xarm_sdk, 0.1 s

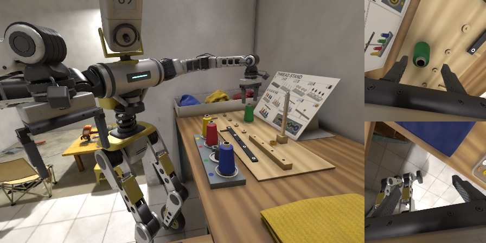R 310 -347 1038, 0 0 -100, 0 -100 0, 110. L 387 510 946, -1 -1 -100, -48 -87 1, 72. Base. Camera 681 -445 1208, -60 72 -35, 79 61 -9
right.set_servo_cartesian([310.2, -347.2, 1037.5, 180.0, 0.0, 0.0])
right.set_gripper_position(850)
left.set_servo_cartesian([387.3, 510.0, 946.3, 179.6, 0.1, -29.0])
left.set_gripper_position(554)
base.move(0.0, 0.0, 0.0)

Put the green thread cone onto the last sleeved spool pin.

right.set_servo_cartesian([310.3, -347.4, 1037.4, 180.0, 0.0, 0.0])
left.set_servo_cartesian([385.1, 522.3, 945.4, 179.7, 0.2, -29.3])
base.move(-0.1, 0.0, 0.0)
